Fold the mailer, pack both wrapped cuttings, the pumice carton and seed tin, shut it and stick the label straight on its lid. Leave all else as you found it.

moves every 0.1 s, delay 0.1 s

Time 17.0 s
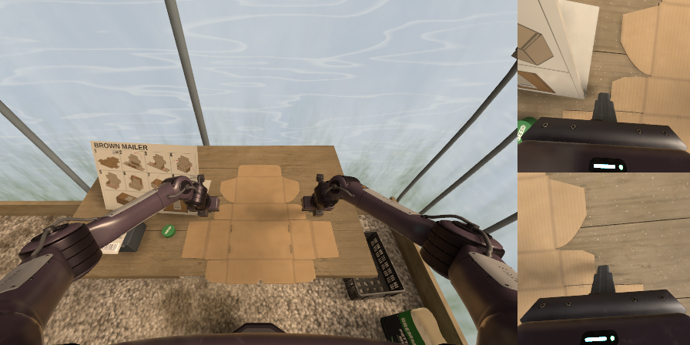C550 R555696368500595531600500501000e591596288 L449696367500595530600500501000e412598287 E500549

L500499499
hold
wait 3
L499498498
hold
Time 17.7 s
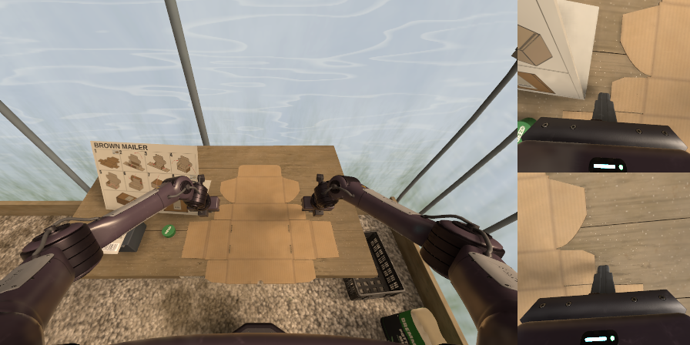C550 R555696368500595531600500501000e591596288 L449696367500595531600500501000e412598287 E500549

L500499498
hold
hold
R499508498 L501508498
R497516497 L502516498
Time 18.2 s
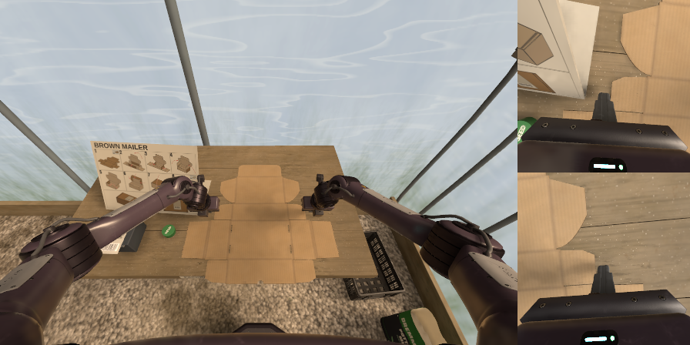C550 R555699368500595530600500501000e590597288 L449699367500595530600500501000e412599287 E500549

R497515497 L502515498
R498508499 L501508499
R497503499 L503503499
R494502499 L506502499
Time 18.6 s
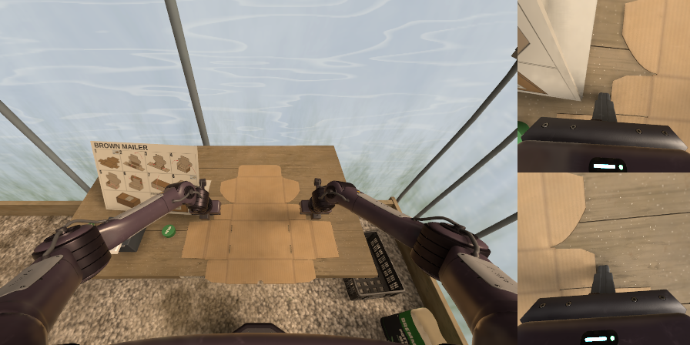C549 R554702368500595531600500501000e587599289 L449702368499595531600501501000e415600287 E500549

R491502499e491499505 L510503499
R488502499 L513502499
R489501499 L511501499
R491499499 L509500499
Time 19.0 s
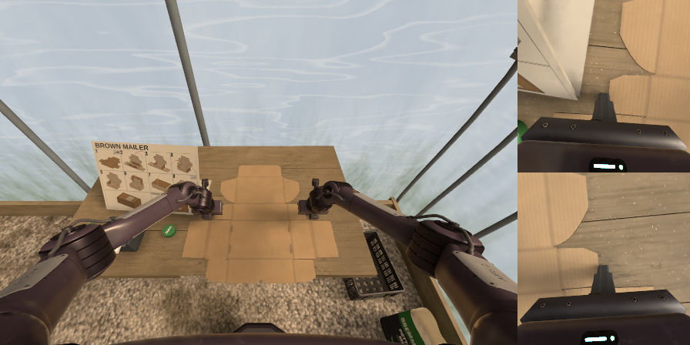C549 R553702369502595531600498500000e586599290 L451702368498595531600502502000e417601288 E500549

R492497499 L508498499
R492495499 L508495499
R492490499 L508491499
R491486498 L509486499
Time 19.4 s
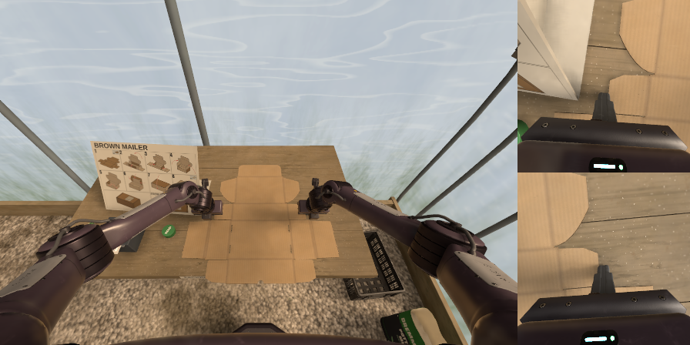C550 R553700368502595530600498500000e587598288 L451700367498595530600502502000e415600287 E500549

R489484498 L511484499
R488484498 L512483499e499494505
R485483499 L515482499
R483482499 L517482499
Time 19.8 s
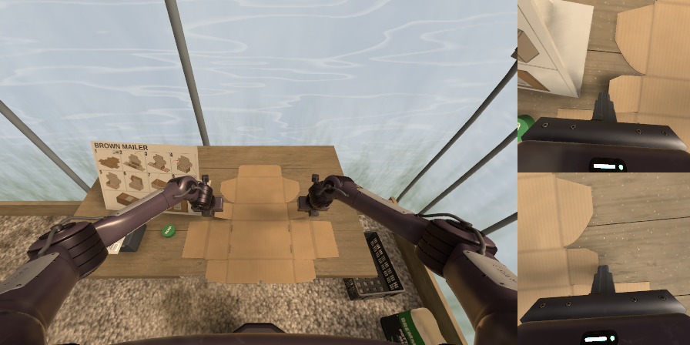C549 R550693368502595531600498500000e590596289 L454693367498595530600502502000e413598288 E500549

R481484499 L519484499
R480488499 L520488499
R478492499500499504500 L523492499500501496500
R475496499500500506500 L526496499500501494500
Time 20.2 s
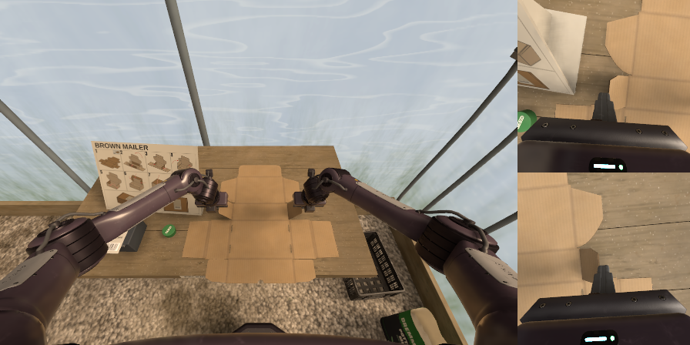C549 R543688369499595531600500501000e589596291 L460688368500595531600500501000e414598290 E500549

R476498499500500508500 L524498500500500491500
R476497499500500511500e497501501 L524497499501500489500
R477499498501500510500e494501502 L523499497501500491500
R478500498501500507500 L522501498500500493500
